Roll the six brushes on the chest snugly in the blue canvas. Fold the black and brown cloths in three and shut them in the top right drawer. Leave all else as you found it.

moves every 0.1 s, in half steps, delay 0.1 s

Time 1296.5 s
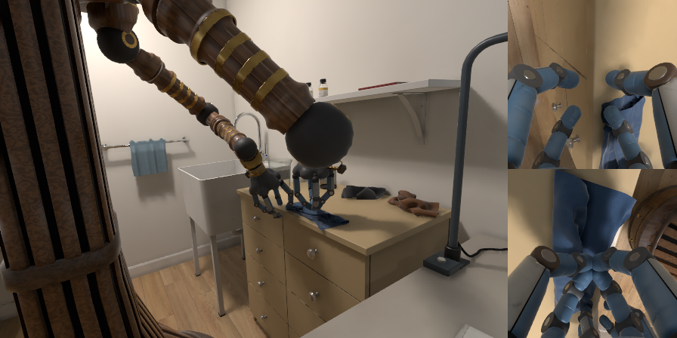C510 R547574466499600503400499507003t500488676i511500675m500511675r489500675e527506360 L519584491540588526518465592052t500536679i536500678m500464679r464501678e445486558

R495498538t500495503i506500504m500506504r494500504 L496508501
R496498528500498500500
R498502514 Lr501498501
R499506504502500501500
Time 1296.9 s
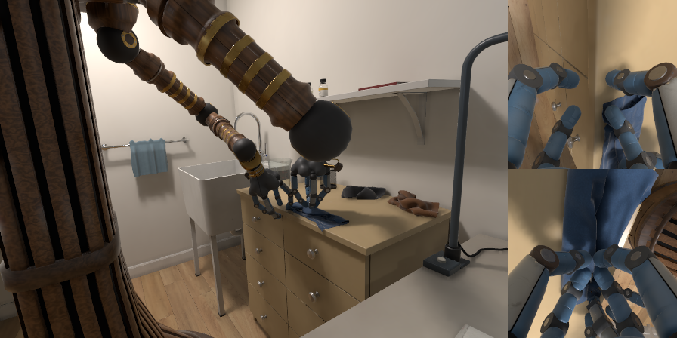C510 R547574471498600502400498506013t500484679i517500678m500516679r484500678e529505366 L519584491540588526518465592052t500536679i536500678m500464679r463502678e445486558

R500510500
R498512499 Lr501497501
R498514499
R498514499 Lr502496501
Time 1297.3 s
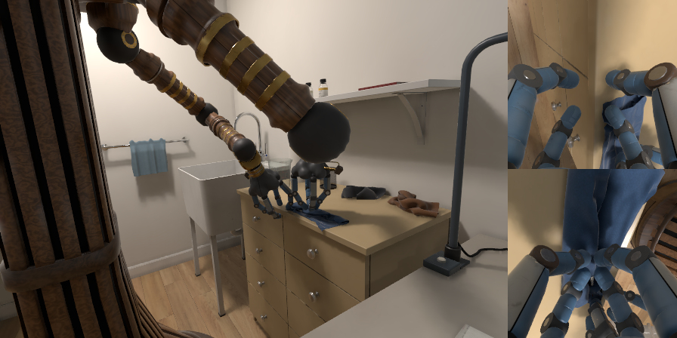C510 R547577471498600503400497506013t500484679i517500678m500516679r483500678e528506366 L519584491540588526518465592052t500536679i536500678m500464679r464502679e445487559

R500514500
R498514499
R498512499t500499500 Lr502495501
R498508499
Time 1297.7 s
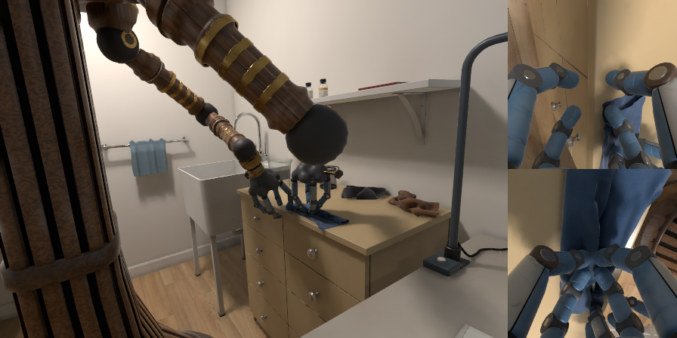C510 R547580471498600503400498506012t500485678i517500678m500516679r483500678e528507366 L519584491540588526518465592052t500536679i536500678m500464679r464501679e445486559

Rt500498501
Rt500497502
Rr499500501 Lr502495500
Rt500496502 Lr502494500
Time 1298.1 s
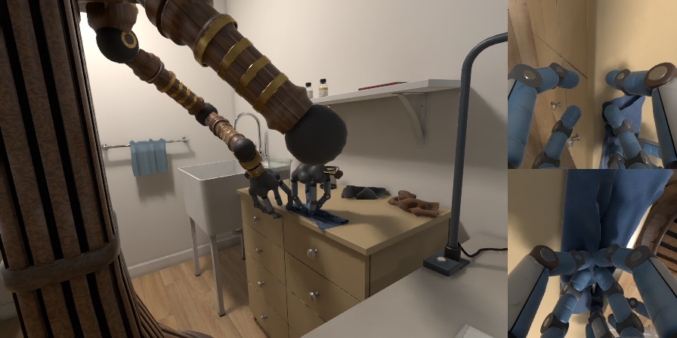C510 R547580471498600503400498506011t500485677i517500678m500516679r484500678e528507366 L519584491541588526518465592052t500536679i536500678m500464679r464501679e445486559

Rt500496502
Rt500495503
Rt500495503r498500501
Rt500494503r498500502
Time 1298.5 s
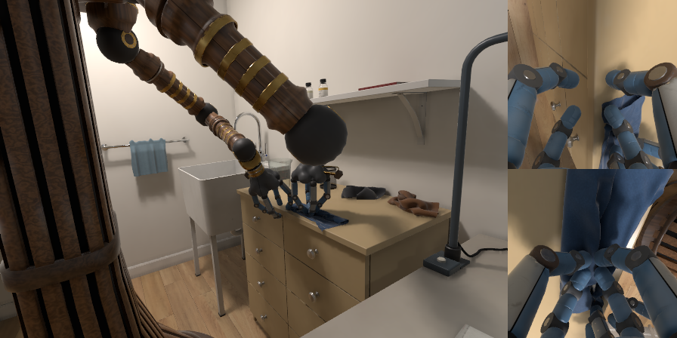C510 R547580471498600503400498506012t500485678i517500678m500516679r484500678e528507366 L519584491541588526518465592052t500536679i536500678m500464679r464501679e445486559

R499506498t500494503 Lr502494499
R501506496
R502506494t500494503
R504506493 Lr502494500
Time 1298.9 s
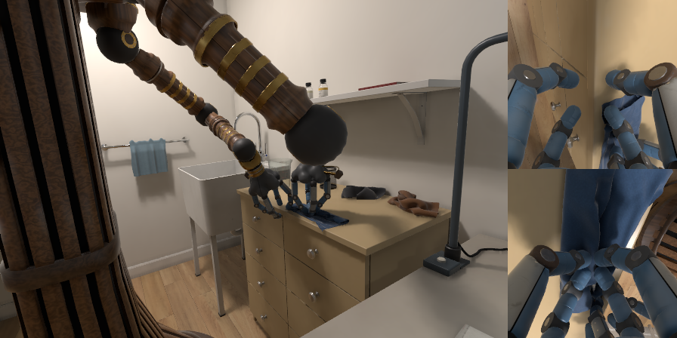C510 R547580471498600504400498506013t500484678i517500678m500516679r484500679e528507366 L519584491541588526518465592052t500536679i536500678m500464679r464500679e445487559

R505506491t500494503r497500501
R505506491
R505506491t500493503
R505506491t500493503
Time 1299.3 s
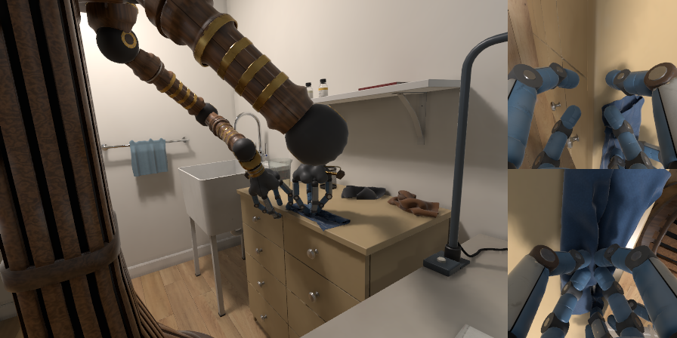C510 R548580470498600504400498506013t500484678i517500678m500516679r483500679e528507365 L519584491540588526518465592052t500536679i536500678m500464679r464500679e445487559

R505506491t500493504 Lr503494500
R505506491
R505506491r498499501
R503506490
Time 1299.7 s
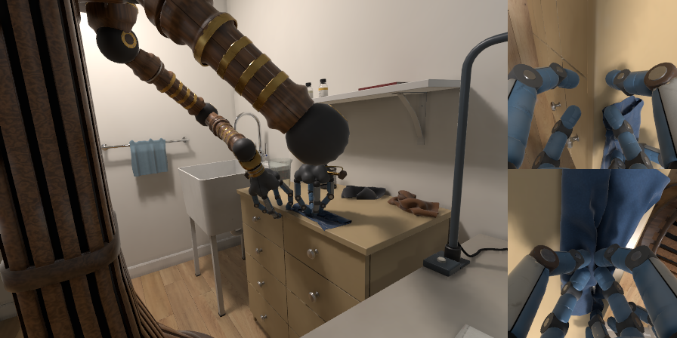C510 R549580468498600504400498506013t500484679i517500678m500516679r482500679e528506364 L519584491540588526518465592052t500536679i536500678m500464679r464500679e445487559

R502506492
Rr499500501 Lr503493500
hold
Rr500500501
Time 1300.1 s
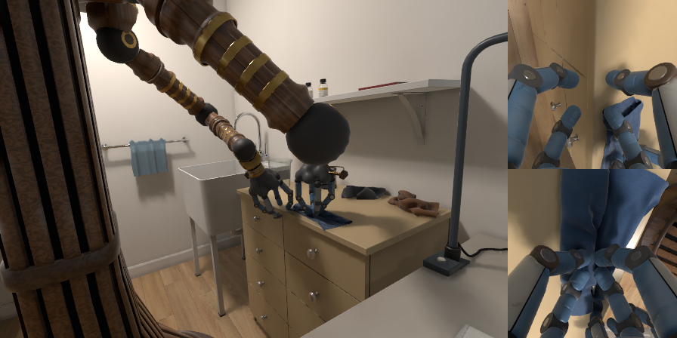C510 R549579468498600503400498506014t500483679i517500678m500516679r482499680e528506364 L519584491540588526518465592052t500536679i536500678m500464679r464500679e445487559

hold
Rr500501500
hold
hold
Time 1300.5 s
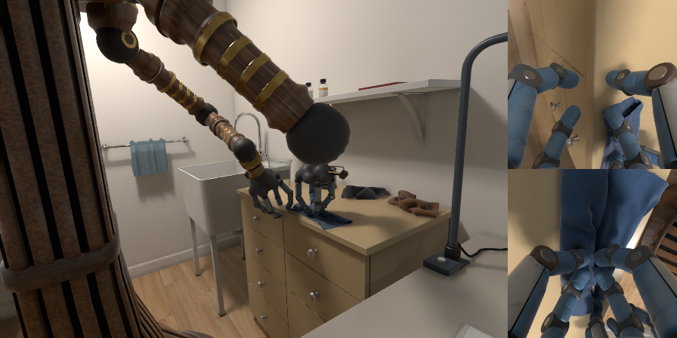C510 R550579468498600503400498506014t500483679i517500678m500516679r483500679e528506363 L519584491540588526518465592052t500536679i536500678m500464679r464500679e445487559

R499500498 L498498501498500506500
R499492498 L498488501497500510500
R499482498r500500499 L498480499496500513500
R499474498t500497500 L500472500494500513500r501501500
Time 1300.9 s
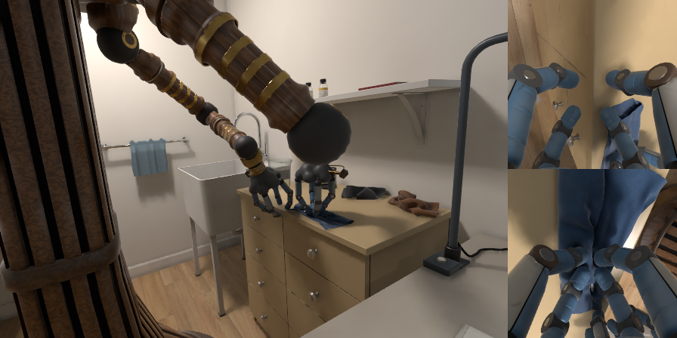C510 R550577467498600503400498506019t500477682i517500678m500516679r483500679e528506363 L519581491535591524520468593052t500536679i536500678m500464679r466494679e446485560

R499474498t500503498 L500472500492500514500r498505500
R499480498t500505497 L502478501489500516500r498506500
R504486495501500502500t500505498 L505484504489500516500
R510490488503500503500 L507486506489500516500
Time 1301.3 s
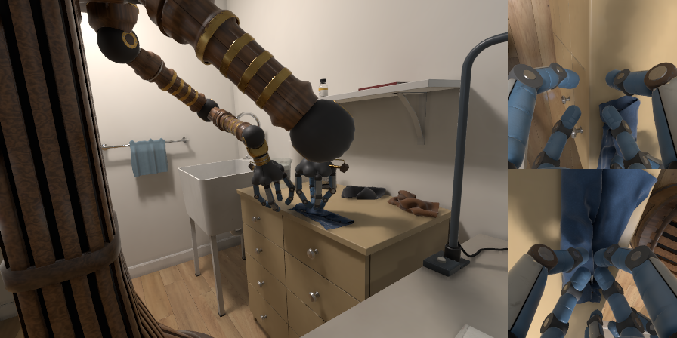C510 R550573467497600504400497506015t500482679i517500678m500516679r483500678e529505362 L520577491526595518522477595052t500536679i536500678m500464679r465499679e446481562

R514492481503500503500 L509486505489500516500
R517492478503500503500 L512488503489502516500
R521492473503500503500 L513490506489502516500
R524494469 L512492508489500516500
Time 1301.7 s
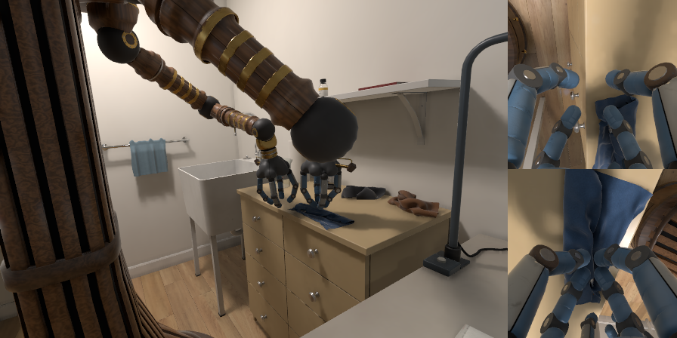C510 R554572462495600506400494506014t500483679i517500678m500516679r483500678e529504357 L522575492514599509525487596052t500536679i536500678m500464679r465500679e448478563

R526496468501500502500 L512494508490500514500
R525498470501500502500 L513496506490500512500
R520498475502500501500 L510498503493500510500
R514498481502500501500 L508498502496500507500e512494495
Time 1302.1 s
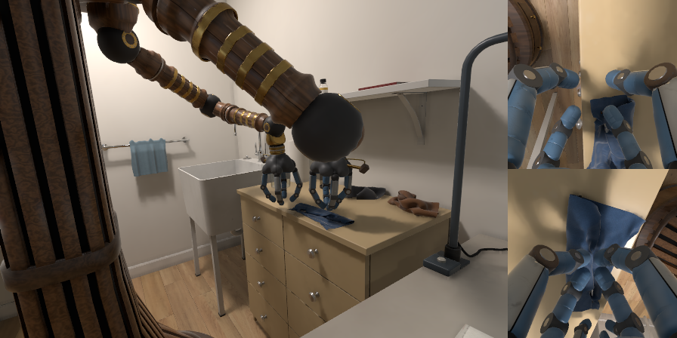C510 R560571455493599508400493505014t500483679i517500678m500516679r483500678e528503352 L525575493504600502526497596052t500536679i536500678m500464679r465500679e450476562

Le509494498
R501498498
hold
hold
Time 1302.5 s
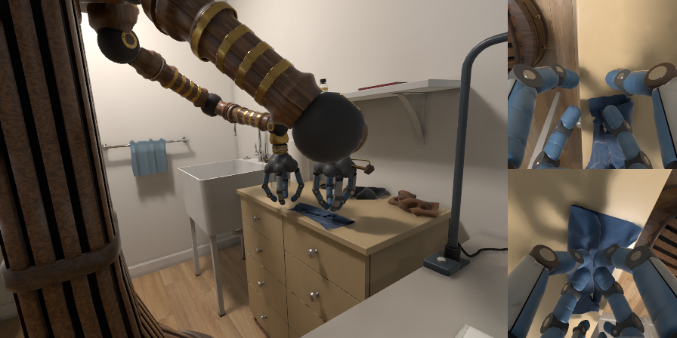C510 R561571455493599508400493506014t500483679i517500678m500516679r483500678e528503351 L525574493503600502526497597052t500536679i536500678m500464679r465500679e451475562

hold
hold
R498502499 L501500496499500502500
R499504502500498500500 L503500488501500504500
R503506505498496499500 L508500481500500506500
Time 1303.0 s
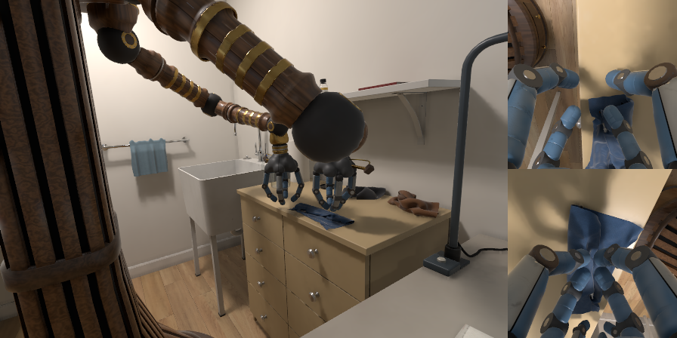C510 R561572455493599508400493505014t500483679i517500678m500516679r483500678e528503352 L526575493502600502526498597052t500536679i536500678m500464679r465500679e453476561

R503508505499496498500 L509500476500500508500
R503510505499496498500 L509500476502500509500
R501510502499496498500 L508500473502500509500
R499510502500496500500 L510500474502500509500
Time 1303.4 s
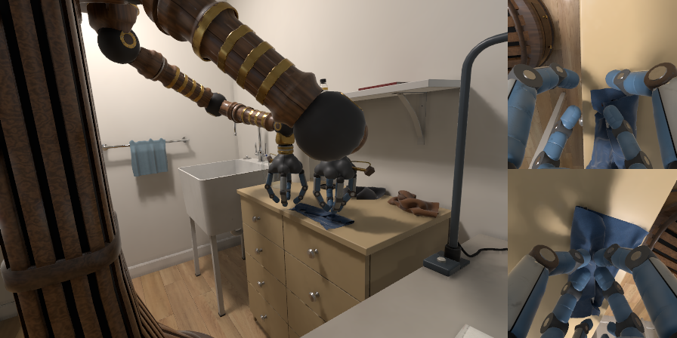C510 R562574456494600506400494502014t500483679i517500678m500516679r483500678e529503354 L528575488496600503526499597052t500536679i536500678m500464679r465500679e459476555

R498510501500498500500 L509500476502500509500
R498512501 L506500481500500508500
R498512501 L504500487500500506500
R498510501 L502502494
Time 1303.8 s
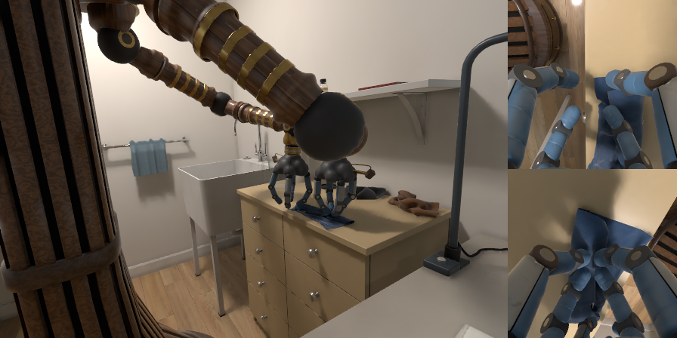C510 R562577456494600506400494501014t500483679i517500678m500516679r483500678e529503354 L530575483489599503526500597052t500536679i536500678m500464679r465500679e465476549

R496510499 L499504498
R496508499 L498508501
R498506499 L498510501
L498512501
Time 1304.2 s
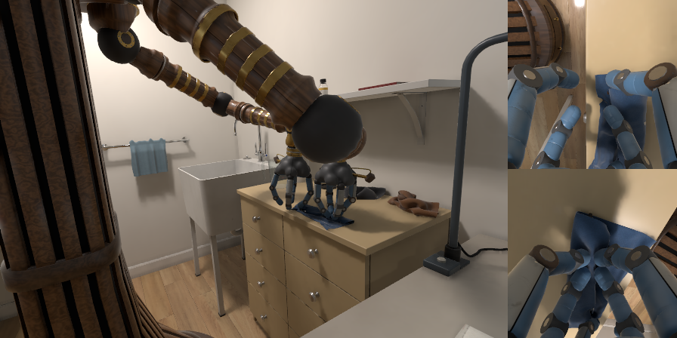C510 R562579456494600506400494501014t500483679i517500678m500516679r483500678e528504354 L530577482488599503526500597052t500536679i536500678m500464679r465500679e465477548

L498512501
L498510501
L498510499e504500495
L498510499
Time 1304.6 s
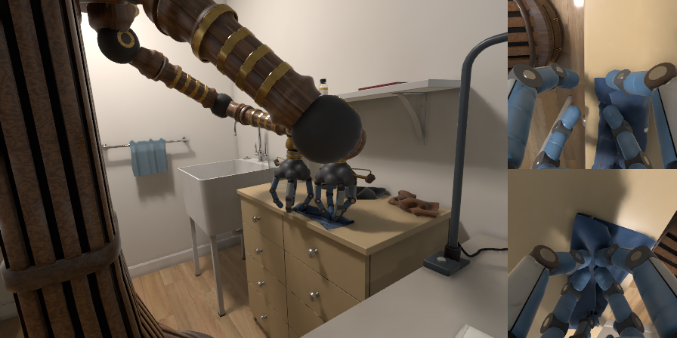C510 R562579456494600506400494501013t500484679i517500678m500516679r483500678e528504354 L530580482488599503526500597052t500536679i536500678m500464679r467499678e465478547

L498508501r497501502
L496506501r495501502
Lr494501503
Lr493500503
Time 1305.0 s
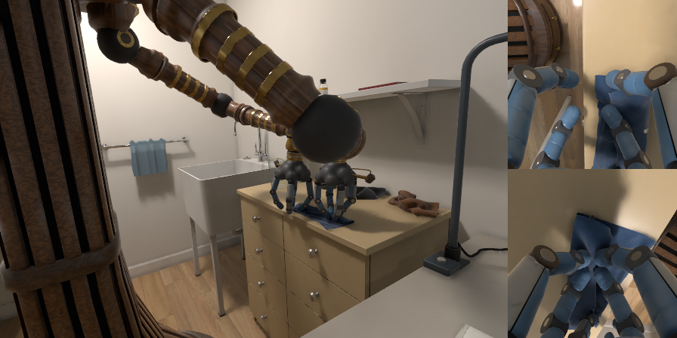C510 R562579456494600506400494501013t500484679i517500678m500516679r483500678e528504354 L530580482489599503526500597052t500536679i536500678m500464679r468500677e465478547

Lr492500504
Rt500498501 Lr491500504
Lr490500504
Ri500500501 L496506501r490500505
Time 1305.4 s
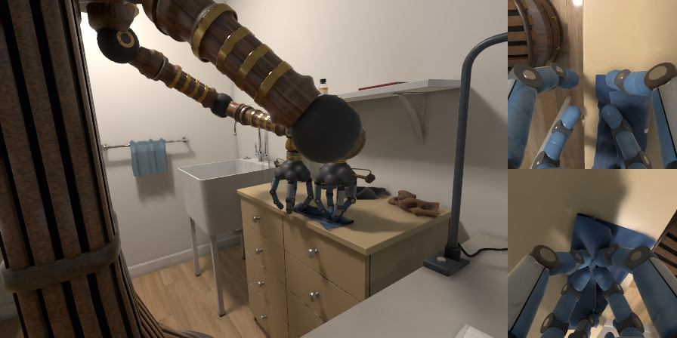C510 R562579456494600506400494501013t500484679i517500679m500516679r483500678e528504354 L530580482489599503526500597052t500536679i536500678m500464679r468500677e465478547

Lr489500505
R498502501 Lr488500505
R498504501
R498506501i499500499 Lr487500505
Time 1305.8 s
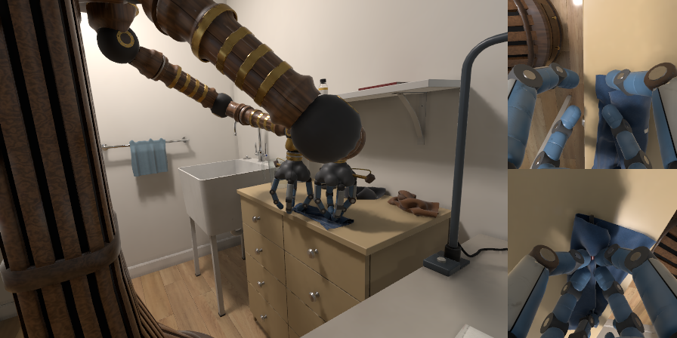C510 R562580456494600506400494501013t500484679i517500680m500516679r483500678e528504354 L530580482489599503526500597052t500536679i536500678m500464679r468500677e465478547

R498508501t500498501r500500501 Lr486500505
hold
Lr485500506
Rt500496502m499500500 Lr485499506
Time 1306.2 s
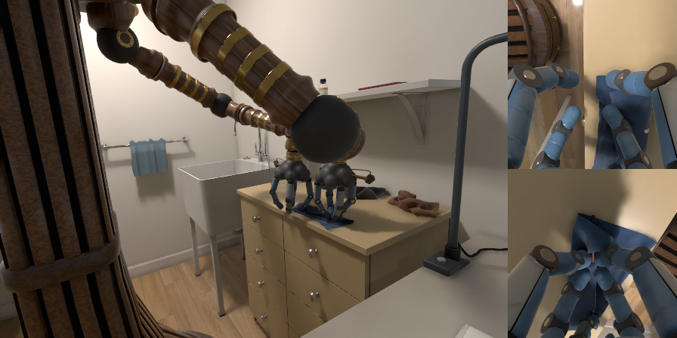C510 R562580456494600506400494501012t500485678i517501679m501517679r484500679e528504355 L530580482489599503526500597052t500536679i536500678m500464679r467501678e465478547

R498506499 Lr484499506
Ri499499499
Rt500495503i499499500 Lr483499506
Ri500498500 L495508503
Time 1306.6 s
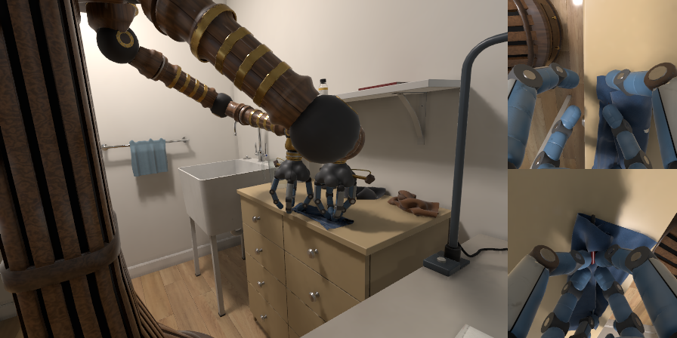C510 R562580456494600506400494501013t500485678i517501679m500517679r484500679e528504354 L530580482489599503526500597052t500536679i536500678m500464679r467500678e465478547

L492508506r482499506
Rt500494503 L492510506
L492510506r483500505
L492512506
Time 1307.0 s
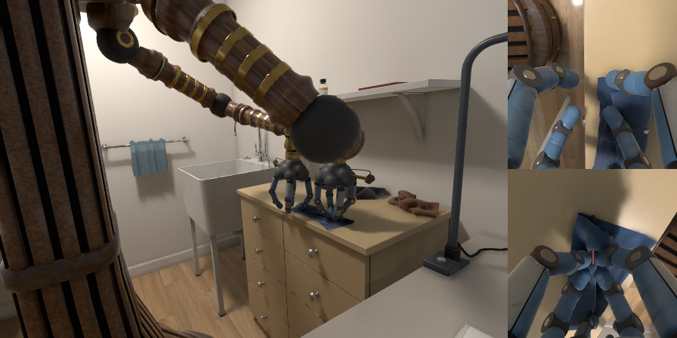C510 R562580456494600506400494501013t500485678i517500679m500517679r484500679e528504354 L529579483490599503526500597052t500536679i536500678m500464679r464499679e464478549

Rt500493503 L491512508r484501505
Rr499499500 L490512507r485502505
L490512507r486503505
Ri499499500 L490514507r488504505
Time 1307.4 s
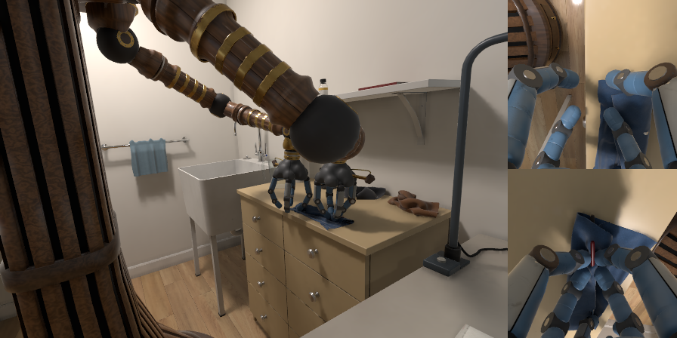C510 R562580456494600507400494501013t500484678i517500679m500517679r483500679e528504354 L528579484490599502526500596052t500536679i536500678m500464679r460497679e462478550

Rr499500500 L491514510r490505505
Rt500493504 L489514509r491506504
L488516511r493507504
L488516511r494507503
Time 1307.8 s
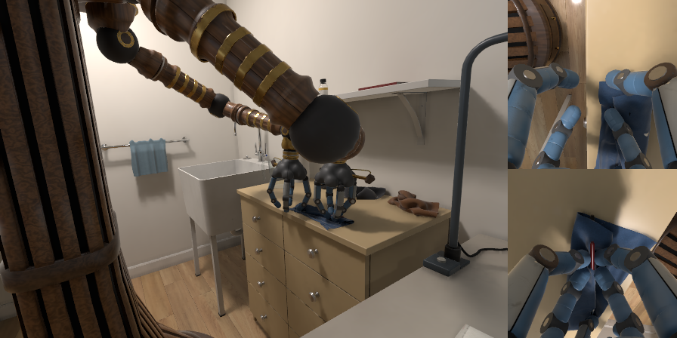C510 R562580456494600507400494501013t500484678i517499679m500517679r483500679e528504354 L528579485491600502527500596052t500536679i536500678m500464679r459497680e461478551

Ri499500499 L488516511r495508503
Rr501500500 L488516511r497508503
L488516511r498509502
Rt500492504m499500501 Lr499509502
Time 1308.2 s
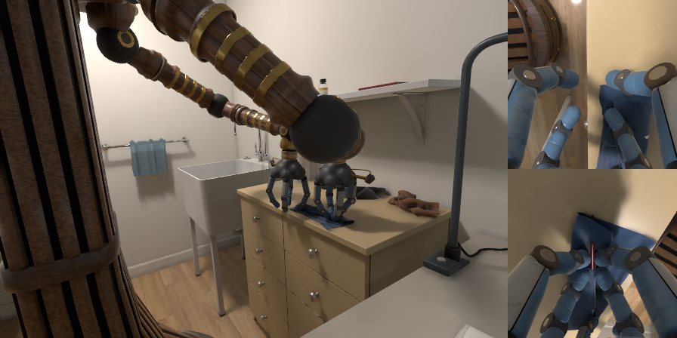C510 R562580456494600506400494501013t500484679i517500679m500517679r483500679e528504354 L527579486491600502527501596052t500536679i536500678m500464679r458497681e460478552

Lr500510501
Rr501501500 Lr499508501
Rm499500500 Lr499507501
hold
